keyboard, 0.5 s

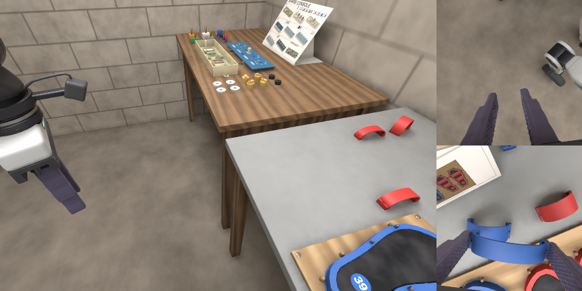R 588 340 -47, 1 100 -1, -29 0 -96, 115. L -267 327 227, 0 100 -1, 61 -1 -79, 35. Base. Camera 440, 0 66 75, 100 0 0

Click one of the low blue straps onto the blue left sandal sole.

R> a102 f5 w98 q15 x10
